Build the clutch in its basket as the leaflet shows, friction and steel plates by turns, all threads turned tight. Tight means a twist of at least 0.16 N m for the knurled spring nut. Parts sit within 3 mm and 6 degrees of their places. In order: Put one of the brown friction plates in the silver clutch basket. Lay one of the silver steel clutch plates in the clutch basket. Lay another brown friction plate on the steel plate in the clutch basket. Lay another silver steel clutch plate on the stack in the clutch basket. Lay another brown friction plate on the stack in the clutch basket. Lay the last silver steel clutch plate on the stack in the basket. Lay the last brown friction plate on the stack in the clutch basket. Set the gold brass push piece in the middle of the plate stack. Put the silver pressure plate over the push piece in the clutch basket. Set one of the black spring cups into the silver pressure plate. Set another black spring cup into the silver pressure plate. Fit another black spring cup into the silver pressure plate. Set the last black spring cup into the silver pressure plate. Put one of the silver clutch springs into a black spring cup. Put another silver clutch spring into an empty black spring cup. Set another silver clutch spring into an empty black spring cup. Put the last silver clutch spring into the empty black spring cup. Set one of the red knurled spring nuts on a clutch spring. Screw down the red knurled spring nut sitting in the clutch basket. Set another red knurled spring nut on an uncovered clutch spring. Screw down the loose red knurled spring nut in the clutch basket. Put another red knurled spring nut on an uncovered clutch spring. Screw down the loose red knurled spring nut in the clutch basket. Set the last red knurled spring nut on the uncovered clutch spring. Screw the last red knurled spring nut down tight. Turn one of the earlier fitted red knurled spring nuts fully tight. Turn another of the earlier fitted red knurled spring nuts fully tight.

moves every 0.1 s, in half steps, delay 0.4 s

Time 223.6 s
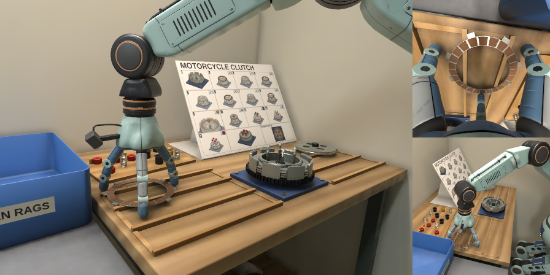C514 R470558383500600500475500597142t500418647i571541646m429540646e548462364

Rt500501502i492495503m508495503
Rt500503501i491494501m510494502
Rt500506501i493496501m508496501
hold
hold
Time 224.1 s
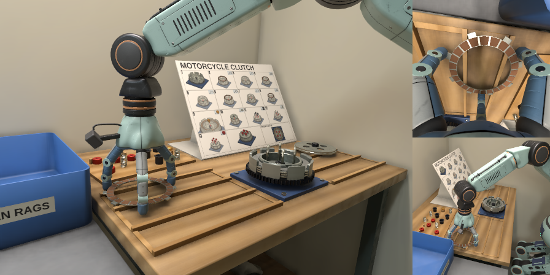C514 R470558383500600500475500597129t500427647i563536648m438536647e548462364

R511486504
R525472508502498499500
R548464516502494499500
R569462525500490500500
R585460532500488500500
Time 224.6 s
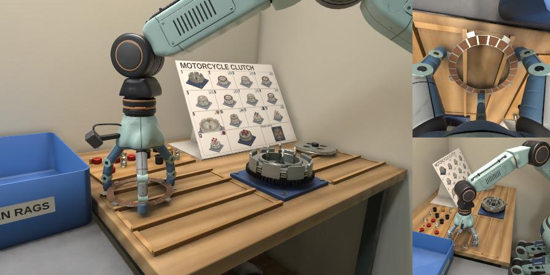C514 R471557383500600500475500597128t500427647i562535647m439535647e548461365

R598460534500486500500
R602460536499486498500m507495501
R603460538499486498500
R606462538500484497500
R605464536500484497500
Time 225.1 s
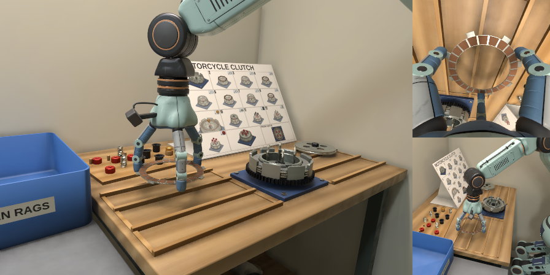C514 R491547390499600501466499594128t500427647i562535647m439535647e564445366

R603466538500484500500
R606468538500484500500
R608474539500486497500
R603478538500486497500
R584488531500486497500
